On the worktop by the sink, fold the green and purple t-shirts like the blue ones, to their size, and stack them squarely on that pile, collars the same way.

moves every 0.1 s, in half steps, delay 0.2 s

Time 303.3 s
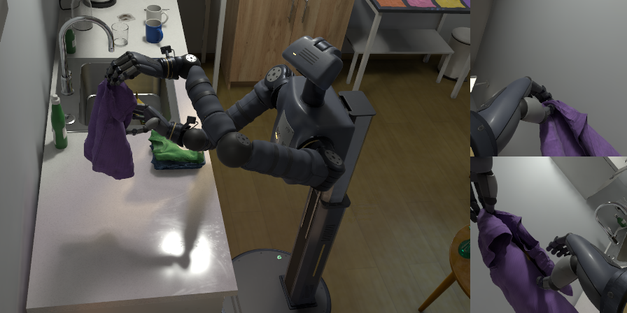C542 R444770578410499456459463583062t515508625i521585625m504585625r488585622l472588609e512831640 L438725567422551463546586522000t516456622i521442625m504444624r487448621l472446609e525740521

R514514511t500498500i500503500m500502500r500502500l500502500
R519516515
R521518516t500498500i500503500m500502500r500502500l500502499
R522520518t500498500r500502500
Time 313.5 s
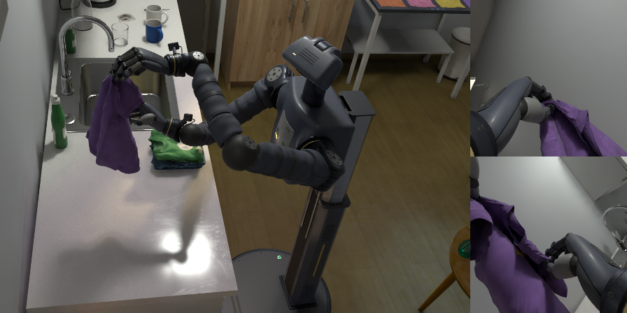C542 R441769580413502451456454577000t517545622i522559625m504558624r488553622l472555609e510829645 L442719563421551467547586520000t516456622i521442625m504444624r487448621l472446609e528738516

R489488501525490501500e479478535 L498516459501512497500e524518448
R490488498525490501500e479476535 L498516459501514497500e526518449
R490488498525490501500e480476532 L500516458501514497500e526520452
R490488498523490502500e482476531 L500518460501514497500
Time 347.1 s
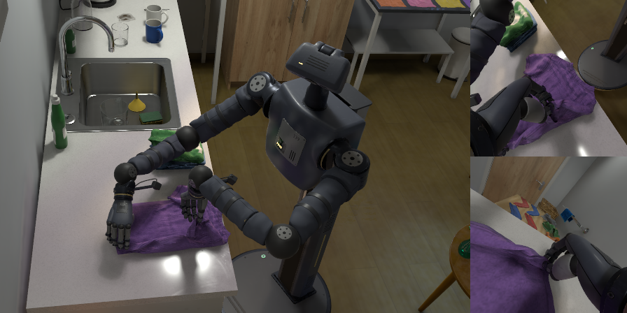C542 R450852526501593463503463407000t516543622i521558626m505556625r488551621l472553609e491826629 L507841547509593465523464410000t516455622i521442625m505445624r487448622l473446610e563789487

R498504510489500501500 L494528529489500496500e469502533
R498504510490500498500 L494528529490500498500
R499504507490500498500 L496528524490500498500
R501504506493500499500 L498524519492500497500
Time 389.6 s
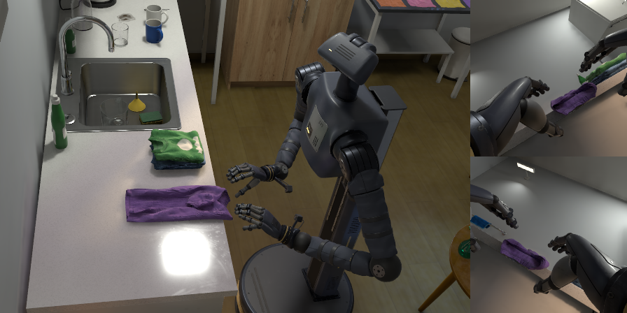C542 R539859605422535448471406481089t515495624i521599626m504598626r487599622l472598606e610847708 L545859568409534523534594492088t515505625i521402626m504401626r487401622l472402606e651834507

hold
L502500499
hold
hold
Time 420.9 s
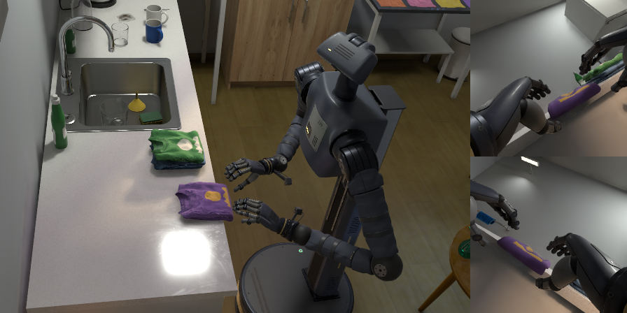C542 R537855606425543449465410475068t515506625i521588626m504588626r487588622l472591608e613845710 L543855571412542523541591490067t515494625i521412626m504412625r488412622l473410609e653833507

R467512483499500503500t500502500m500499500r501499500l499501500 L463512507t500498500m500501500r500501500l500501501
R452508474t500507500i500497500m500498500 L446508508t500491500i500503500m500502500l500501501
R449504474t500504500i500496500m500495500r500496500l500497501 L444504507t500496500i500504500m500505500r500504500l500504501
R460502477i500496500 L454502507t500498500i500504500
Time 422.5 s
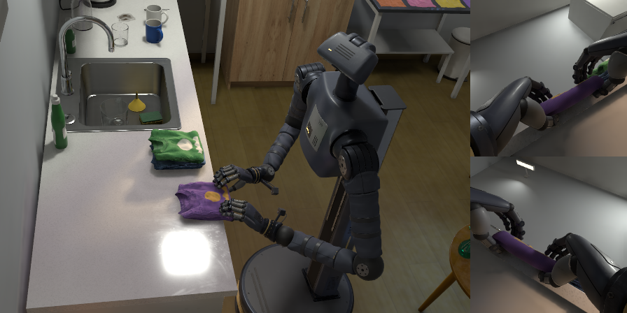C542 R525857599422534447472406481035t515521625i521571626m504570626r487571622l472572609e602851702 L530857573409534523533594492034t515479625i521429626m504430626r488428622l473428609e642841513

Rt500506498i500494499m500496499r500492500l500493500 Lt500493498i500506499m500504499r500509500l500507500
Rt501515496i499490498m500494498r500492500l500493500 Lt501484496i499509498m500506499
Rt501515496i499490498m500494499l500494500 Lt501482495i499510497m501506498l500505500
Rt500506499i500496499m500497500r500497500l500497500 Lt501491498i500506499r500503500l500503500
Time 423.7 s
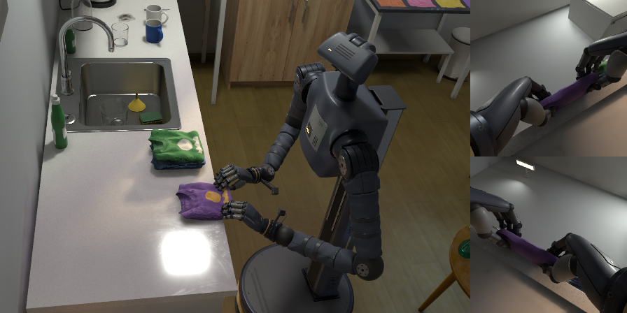C542 R525857599422534447472406481006t516538622i521558624m504559624r487557622l472559609e602851702 L530857573409534523533594492006t516462622i521441625m504441624r487443622l472441609e642841513

Rt501514495i500490497m500495499r500498500l500499500 Lt501485494m500505498r500502500
Rt501515494i500489497l500498500 Lt501484494i500513496m500506498l500502500
Rm500494498r500498500 Lr500503500
Rt502516494i500489496r500498500l501498500
Ri500489496 Lt501483493i499513495m500506498l500502500
Ri499488496 Lr500502499
Rt501517493m501494498r500498499l500499500 Lm501506498
Lt501482493
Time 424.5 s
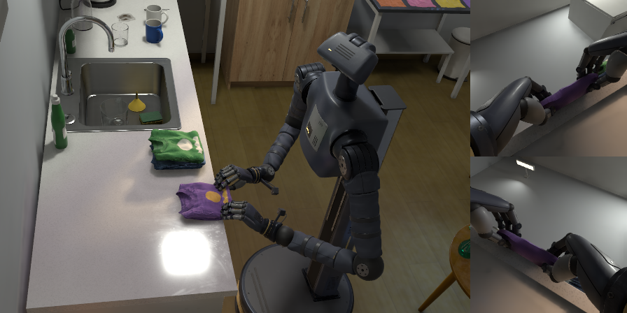C542 R525857599422534447472406481004t516538622i521558625m504557625r487554622l472555609e602851702 L530857573409534523533594492004t516461623i522441626m504443625r487446622l472445609e642841513

Li498514495m501506497
Ri500488496l500499500
Rt502518493 Lm500507497r501502500
Rm500494497
Ri499487495
Rt501519493m500493498r501498500l500499500
hold
Ll500501500
Rt502520492
R499498498i500486495m501493497l500499500 L500496500
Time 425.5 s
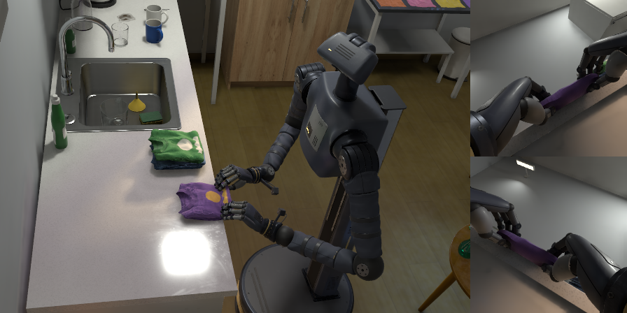C542 R525857599422534447472406481004t516538623i520557625m504556626r488551622l472552609e602851702 L530857573409534523533594492004t516461623i520441626m504444625r488447622l472447609e642841513

R497488499498502501500e508502494 L498488501501500502500
R495476498e508502494 L496476500500500504500
R493464499497500504500r500499500e505502496 L493464499500500504500e504502503
R488452499 L490452498500500504500
R483444497497500504500 L485442501502500504500
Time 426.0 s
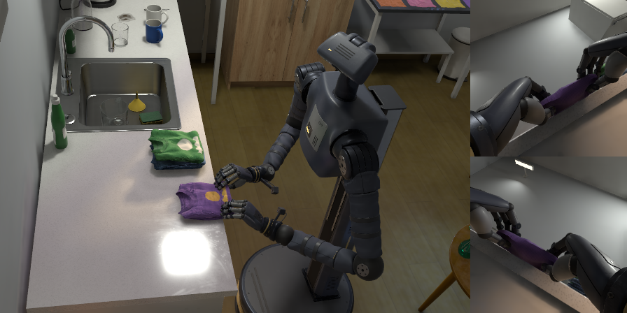C542 R525855599422534448472406482004t516538623i521557626m505556626r488551622l472552609e603851701 L529855573408533523532594492004t516461623i520441626m504444625r488448622l472447609e641841512

R479436497495500504500 L479436499503500505500
R474434497496500506500 L474434497501500506500
R470434497 L471436496500500504500
R468436498497500504500e507512463 L469436495502500504500e487518524
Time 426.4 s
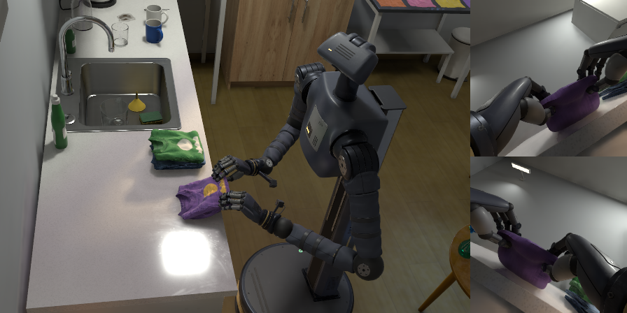C542 R521843599421530447475405484004t516538623i521557626m505556626r488550622l472552609e603852699 L526843573407530523529595493004t516461623i520441626m504444625r488448622l472447609e641842513

R468436498497500504500e511514454 L468436498502500504500t501481493
R469438500497500504500 L468436498500500504500
R468440502e502512450 L467438501501500506500i500515495
R467440505497500504500e484510463 L467440505m500507497r500502499
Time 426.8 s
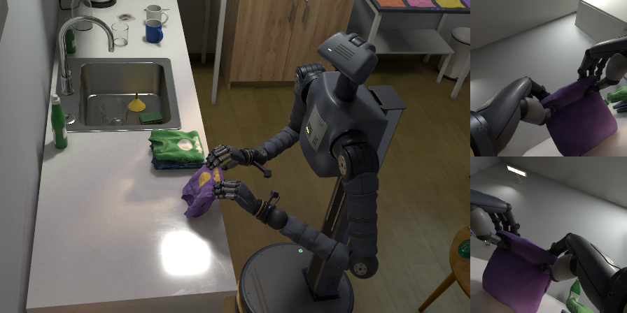C542 R514829598420527446477404485004t516538623i521557626m505556626r488550622l472552609e604854692 L519829572407527523526596493004t516461623i520441626m504444625r488448622l472447609e638845517

R468440511497500504500e458504492 L468440511503498505500e471540583
R470446517497500504500e437496522 L472444516t501481492i499516494l501501500e447508506
R471454518 L473450518500500504500m501508497e431482445
R472458516499502503500 L472460516r500502500e431478449
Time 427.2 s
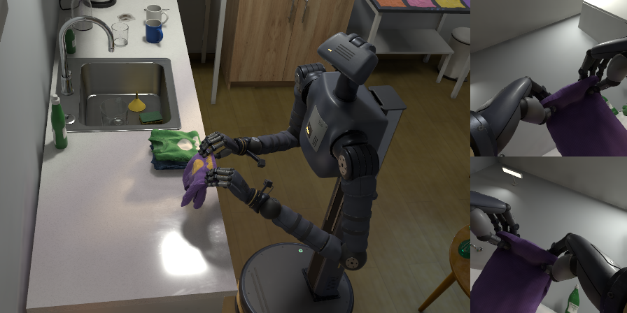C542 R507816599420524446480403487004t516538623i521557626m505556626r488550622l472552609e600856685 L512816573406524523523597495004t516461623i521441626m504444625r488448622l472447609e633853531

R472460516499502503500 L472462516501500502500e436484469
R479464517497500504500 L479466517t501480492
R486472516 L486474516501500502500
R492484511 L492484511
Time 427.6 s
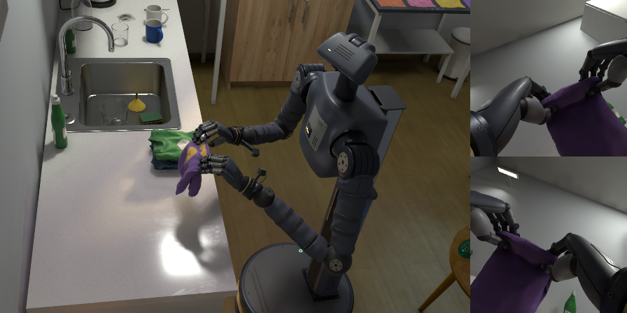C542 R502808602419522446481403488004t516538623i521557626m505556626r488550622l472552609e586853692 L507807576405522523521598495004t516461623i521441626m504444626r487449622l473448609e618849522

R495494504
hold
L502498499
L500498500
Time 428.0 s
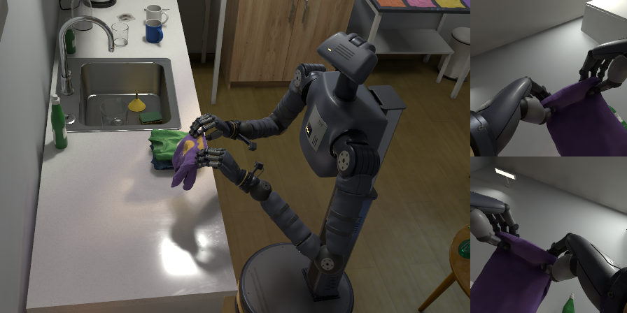C542 R499803605419521445482402489004t516538623i521557626m505556626r488550622l472552609e581852695 L504803579405521523520598495004t517461623i521441626m504444626r487449622l473448609e613848521

R500500500
hold
hold
hold
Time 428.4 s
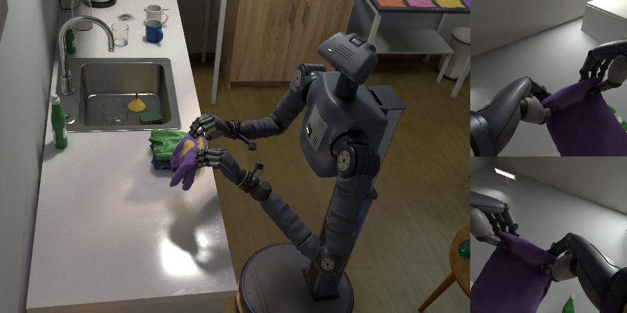C542 R499803605419521446482402489004t516538623i521557626m505556626r488550622l472552609e581852695 L504802579405521524520598495004t517461623i521441626m504444626r487449622l473448609e613848521

hold
hold
hold
hold
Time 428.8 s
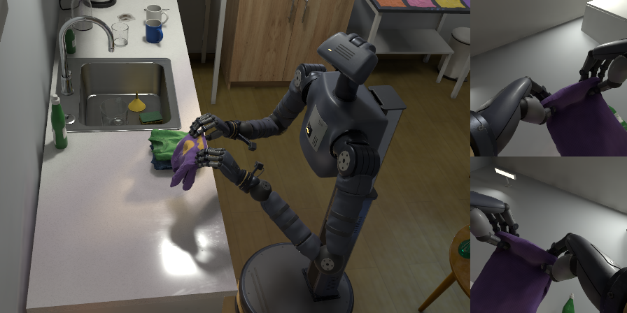C542 R499803605419521446482402489004t516538623i521557626m505556626r488550622l472552609e581852695 L504802579405521524520598495004t517461623i521441626m504444626r487449622l473448609e613848521

hold
hold
hold
hold
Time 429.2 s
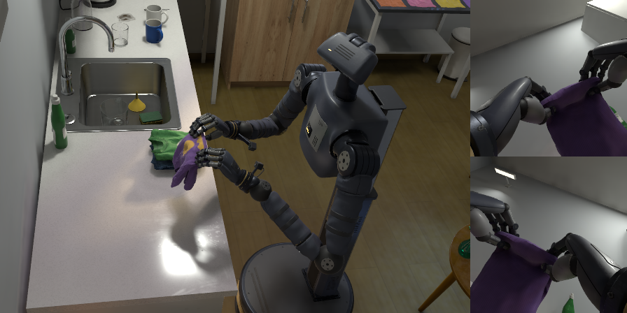C542 R499803605419521446482402489004t516538623i521557626m505556626r488550622l472552609e581852695 L504802579405521524520598495004t517461623i521441626m504444626r487449622l473448609e613848521

hold
hold
hold
hold
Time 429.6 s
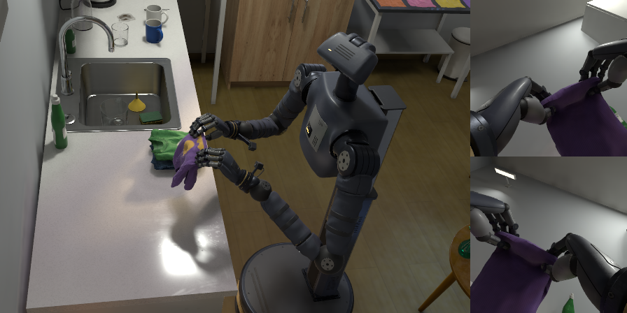C542 R499803605419521446482402489004t516538623i521557626m505556626r488550622l472552609e581852695 L504802579405521524520598495004t517461623i521441626m504444626r487449622l473448609e613848521

hold
hold
hold
hold
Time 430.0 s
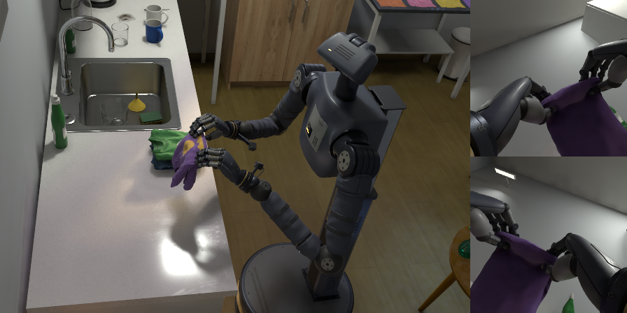C542 R499803605419521446482402489004t516538623i521557626m505556626r488550622l472552609e581852695 L504802579405521524520598495004t517461623i521441626m504444626r487449622l473448609e613848521

hold
hold
R496496506 L496498506
R488494512 L488494512
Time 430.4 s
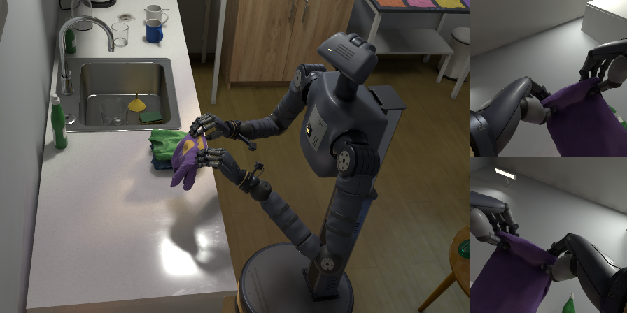C542 R499803605419521446482402489004t516538623i521557626m505556626r488550622l472552609e581852695 L504802579405521524520598495004t517461623i521441626m504444626r487449622l473448609e613848521

R481492520 L481492520
R476492527 L476492527
R470490535 L470490535
R468488540 L466490541
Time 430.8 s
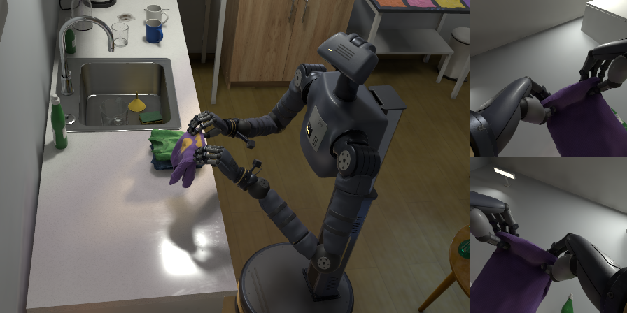C542 R497801607419521446482402489004t516538623i521557626m505556626r488550622l472552609e579851697 L502801581405521524520598495004t517461623i521441626m504444626r487449622l473448609e609848522

R467490543 L466490543e449496527
R467490543 L466490543
R466492541 L467492543
R467494543 L467494543
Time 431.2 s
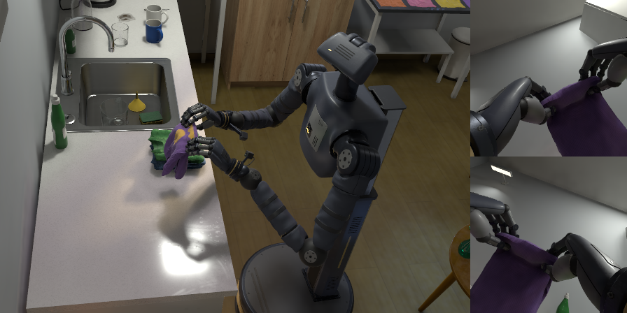C542 R491800614419521445482402489004t516538623i521557626m505556626r488550622l472552609e576847703 L496800588405521523520598495004t517461623i521441626m504444626r487449622l473448609e599848528

R468496544 L468496544
R468496544 L470496544
R468498544 L470498544e467494538
R470500544 L470500544
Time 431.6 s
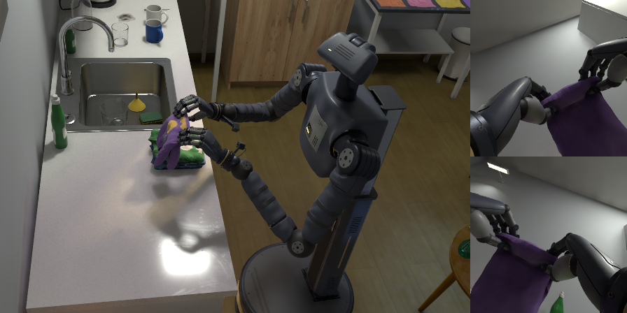C542 R483798625419521445482402489004t516538623i521557626m505556626r488550622l472552609e575844708 L487798599405521523520598495004t517461623i521441626m504444626r487449622l473448609e590847536

R471502545 L471500545
R471502545 L471502545
R472502547 L472502547498500501500
R472502547 L472502547
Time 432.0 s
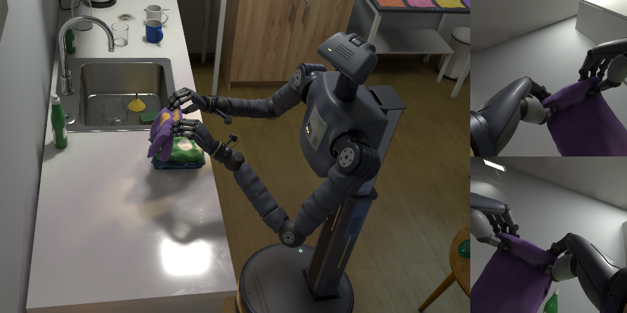C542 R476798635419521445482402489004t516538623i521557626m505556626r488550622l472552609e576843710 L481798609405521524520598495004t517461623i521441626m504444626r487449622l473448609e584846546

R472504547 L474504546e471484532
R474506546 L474506546e463478516
R475506541e499504494 L477506540e462474509
R479506535 L481506534e467476505
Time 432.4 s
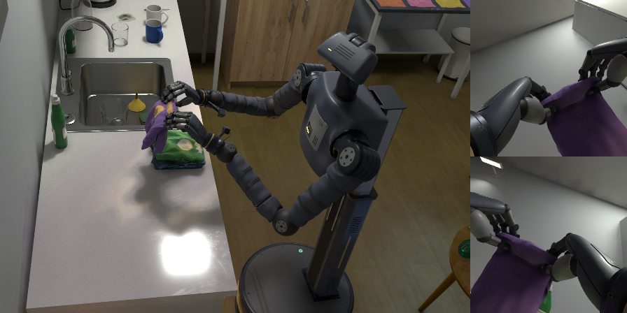C542 R470799645419521445482402489004t516538623i521557626m505556626r488550622l472552609e576843711 L475799619405521523520598494004t517461623i521441626m504444626r487449622l473448609e579844555

R486504527 L486504527e474480502
R491502518 L491504518e481484502
R495500509 L495502509e491492500
L499500503
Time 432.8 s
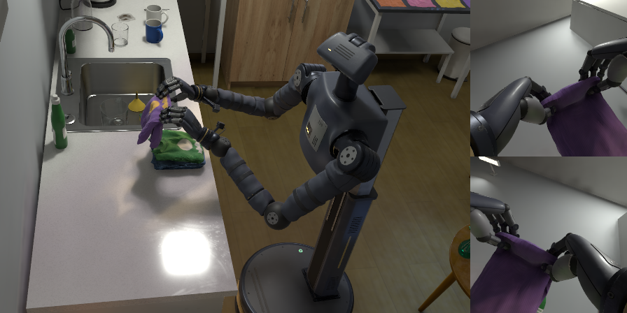C542 R465800653419521445482402489004t516538623i521557626m505556626r488550622l472552609e576843710 L470800627405521523520598494004t517461623i521441626m504444626r487449622l473448609e572839557

hold
hold
hold
hold
hold
